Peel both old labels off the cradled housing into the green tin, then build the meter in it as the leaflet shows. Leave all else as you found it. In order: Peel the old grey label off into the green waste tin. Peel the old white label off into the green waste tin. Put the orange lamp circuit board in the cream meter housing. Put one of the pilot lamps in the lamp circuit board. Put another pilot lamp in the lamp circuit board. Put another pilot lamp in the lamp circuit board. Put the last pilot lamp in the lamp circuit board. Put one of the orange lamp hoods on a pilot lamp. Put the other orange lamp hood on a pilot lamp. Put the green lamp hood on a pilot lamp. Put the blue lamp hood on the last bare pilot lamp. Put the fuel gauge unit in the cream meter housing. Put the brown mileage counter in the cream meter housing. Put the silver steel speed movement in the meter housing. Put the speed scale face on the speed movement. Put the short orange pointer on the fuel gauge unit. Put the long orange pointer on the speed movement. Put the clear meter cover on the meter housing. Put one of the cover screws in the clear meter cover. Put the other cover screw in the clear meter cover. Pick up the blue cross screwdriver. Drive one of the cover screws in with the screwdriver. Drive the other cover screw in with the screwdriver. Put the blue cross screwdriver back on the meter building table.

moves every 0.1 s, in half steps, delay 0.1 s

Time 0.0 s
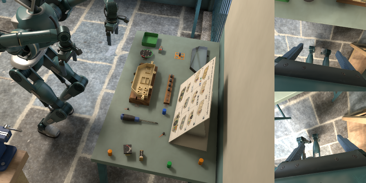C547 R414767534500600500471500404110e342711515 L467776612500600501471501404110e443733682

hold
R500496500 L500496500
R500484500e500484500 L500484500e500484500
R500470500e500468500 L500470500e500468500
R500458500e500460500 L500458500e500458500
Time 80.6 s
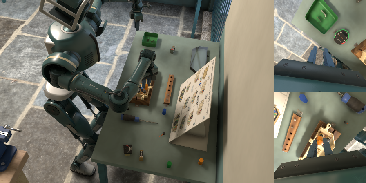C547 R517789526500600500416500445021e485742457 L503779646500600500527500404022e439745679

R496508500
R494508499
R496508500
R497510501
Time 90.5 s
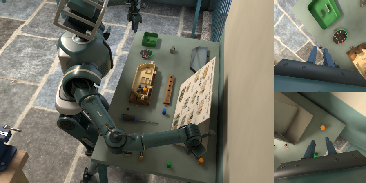C547 R574791421521597515557500418035e485743405 L499779640500600500545500411022e430745661

R559550500500502500500
R539536499
R522522501
R509510500
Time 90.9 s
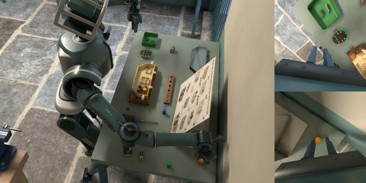C547 R585801421521597515556500417035e499746417 L499779640500600500545500411022e430745661

hold
R501500498
hold
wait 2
R492510510500500500495
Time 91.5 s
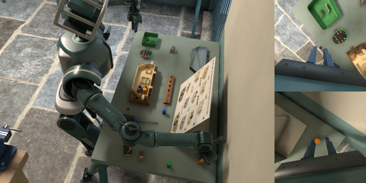C547 R586801421521597514556500417035e499747417 L499779640500600500545500411022e430745661

R486520517
R489526512
R496524503
R500522500
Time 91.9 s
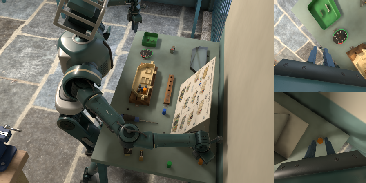C547 R584805424521597514556500417030e497748416 L499779640500600500545500411022e430745661

R500518500
hold
R500502500
R500500500501500498495
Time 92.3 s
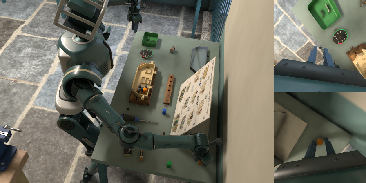C547 R584808424521597514556500417030e497750416 L499779640500600500545500411022e430745661

hold
R498500499500500500495
R500500500
R500500500500500500495
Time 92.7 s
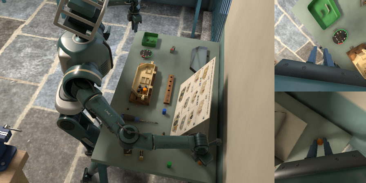C547 R584808424522596515556500417021e496750416 L499779640500600500545500411022e430745661

hold
hold
hold
R500488500
R497472501500498500500
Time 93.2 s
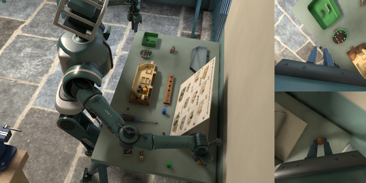C547 R584808424522596515556500417020e496750416 L499779640500600500545500411022e430745661

R484446507500490500500
R469426515500482500500
R453418520500474500500
R438424525499468502500
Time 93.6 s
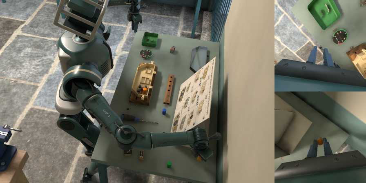C547 R579795426521596516564499423020e491744410 L499779640500600500545500411022e430745661

R424446531501466503500
R413470539502466501500
R405488544502466501500
R406498551501466503500
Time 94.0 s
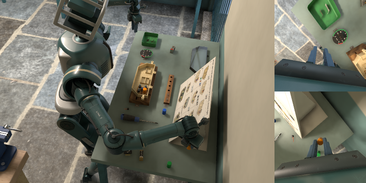C547 R562785433516596521581499441020e479742402 L499779640500600500545500411022e430745661

R417502564499464502500
R430502578499464502500
R444502590501466503500
R458502598502468501500e522500510
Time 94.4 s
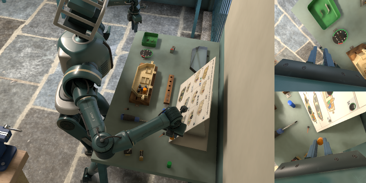C547 R544784448510597523594499465020e474742399 L499779640500600500545500411022e430745661

R467502601502468501500
R470500600500468500500
R470502600500468500500
R469502602502470501500
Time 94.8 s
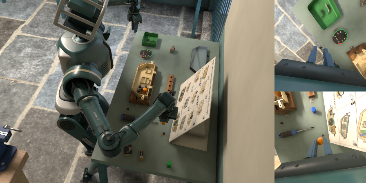C547 R538785467504597525599500486020e480743403 L499779640500600500545500411022e430745661

R470500600502470501500
R470500600500468500500
R471500598500468500500
R470500600500470500500
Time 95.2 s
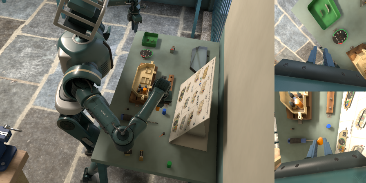C547 R530785492497597525599500513020e497746415 L499779640500600500545500411022e430745661

R470500600500470500500
R471500598500468500500e557500575
R471500598500468500500e554494580
R471500598500470500500e549500586
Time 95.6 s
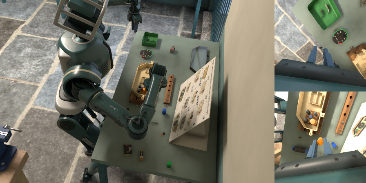C547 R523785514491597523593500536020e510746432 L499779640500600500545500411022e430745661

R473506586502474501500e536508579
R479514568502476501500
R487518545500482500500
R493516526500490500500
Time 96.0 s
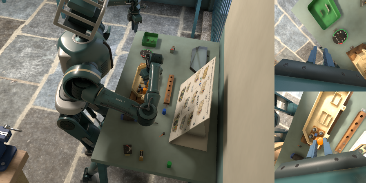C547 R518787532486597521584500554020e516748447 L499779640500600500545500411022e430745661

R497510510
hold
hold
hold
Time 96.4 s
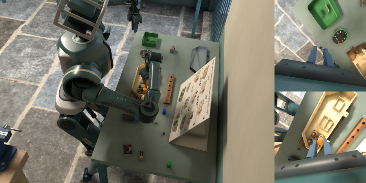C547 R517788534485597521583500556020e517748448 L499779640500600500545500411022e430745661

hold
R500502500
R499506502
R499510502
R499510502
R499510502
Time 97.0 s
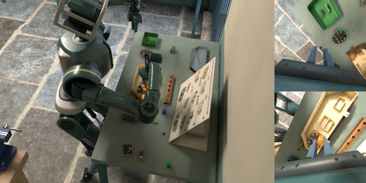C547 R517790534485597521583500556020e516749448 L499779640500600500545500411022e430745661

R499510502
R499512502
R500512500
R500510500
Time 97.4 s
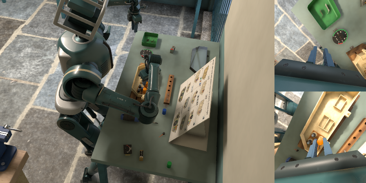C547 R517793534485597521583500556020e516751448 L499779640500600500545500411022e430745661

R501510498
R500510500
R500510500
R500510500
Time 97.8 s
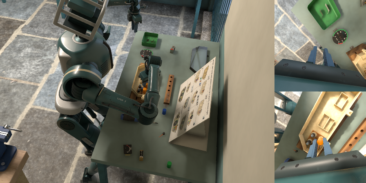C547 R517795534485597521583500556020e516752448 L499779640500600500545500411022e430745661

R500510500
R500508500
hold
hold
R500500500
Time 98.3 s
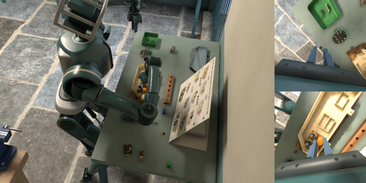C547 R517796534485597521583500556020e516752448 L499779640500600500545500411022e430745661

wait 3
R500500500500500500510
R500502500500500500508
hold
hold
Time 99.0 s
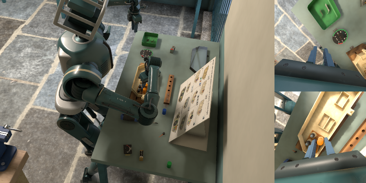C547 R517796534485597521583500556028e516752448 L499779640500600500545500411022e430745661

hold
hold
R500492500
R500474500
R502462488500504500506
